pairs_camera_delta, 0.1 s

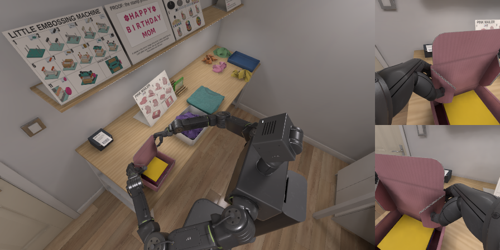R -212 132 1149, -35 92 19, -90 -38 22, 25, tips 11 26 102, 17 61 104, 3 64 104, -11 66 102, -23 67 92. L -291 248 1043, 23 6 97, 88 41 -24, 26, tips 12 -25 102, 17 -62 105, 3 -65 104, -11 -66 102, -23 -66 93. Base. Camera 1169, 12 -63 -77

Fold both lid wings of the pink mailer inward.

R: position x=-8 y=+5 z=-2 rotation rx=-6.6 ry=+0.7 rz=+1.8 grip=-23 thumb thumb_x=+3 thumb_y=+8 thumb_z=-1 index index_x=+0 index_y=-8 index_z=-1 middle middle_x=+0 middle_y=-5 middle_z=-1 ring ring_x=+0 ring_y=-8 ring_z=+0 little little_x=+0 little_y=-7 little_z=+0 | L: position x=-1 y=-6 z=+7 rotation rx=+4.6 ry=+2.4 rz=-4.6 grip=-20 thumb thumb_x=+2 thumb_y=-12 thumb_z=-4 index index_x=+0 index_y=+12 index_z=-3 middle middle_x=+0 middle_y=+8 middle_z=-1 ring ring_x=+0 ring_y=+8 ring_z=+0 little little_x=-1 little_y=+7 little_z=-2 | base forward=+0 left=+0 turn_left=+0.0
